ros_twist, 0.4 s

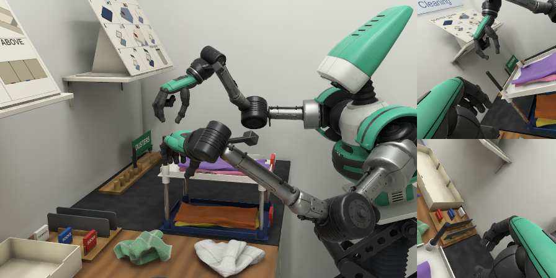R 653 -13 312, 19 5 -98, 93 30 20, 31, tips 15 24 124, 24 70 126, 7 70 126, -10 40 66, -21 39 60. L 612 247 248, 19 -51 -84, -31 78 -54, 31, tips 15 -24 124, 21 -69 126, 4 -70 125, -13 -71 122, -28 -73 109. Base. Camera 604 1191 556, -5 -97 -25, -100 5 0

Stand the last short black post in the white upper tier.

right_twist: {linear: {x: -0.023, y: -0.218, z: -0.023}, angular: {x: 0.00, y: 0.01, z: -0.35}}
right_gripper: {position: 0.032}
right_thumb: {thumb_x: 0.000, thumb_y: 0.000, thumb_z: 0.000}
right_index: {index_x: 0.000, index_y: 0.000, index_z: 0.000}
right_middle: {middle_x: 0.000, middle_y: 0.000, middle_z: 0.000}
right_ring: {ring_x: 0.000, ring_y: 0.000, ring_z: 0.000}
right_little: {little_x: 0.000, little_y: 0.000, little_z: 0.000}
left_twist: {linear: {x: 0.000, y: 0.000, z: 0.000}, angular: {x: 0.00, y: 0.00, z: 0.00}}
left_gripper: {position: 0.031}
left_thumb: {thumb_x: 0.000, thumb_y: 0.000, thumb_z: 0.000}
left_index: {index_x: 0.000, index_y: 0.000, index_z: 0.000}
left_middle: {middle_x: 0.000, middle_y: 0.000, middle_z: 0.000}
left_ring: {ring_x: 0.000, ring_y: 0.000, ring_z: 0.000}
left_little: {little_x: 0.000, little_y: 0.000, little_z: 0.000}
cmd_vel: {linear: {x: 0.000, y: 0.000}, angular: {z: 0.000}}
